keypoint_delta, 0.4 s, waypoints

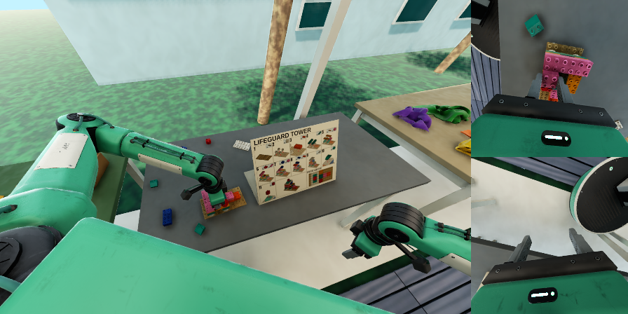R 393 590 134, 1 100 0, -74 1 -67, 80. L -76 582 284, 0 100 0, -35 0 94, 30. Base. Head 15 48. Camera 669, 0 74 67, 100 0 0

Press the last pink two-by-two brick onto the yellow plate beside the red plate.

R499500500501500501503501499 L500510500504501489497500508 B500500500 E499500
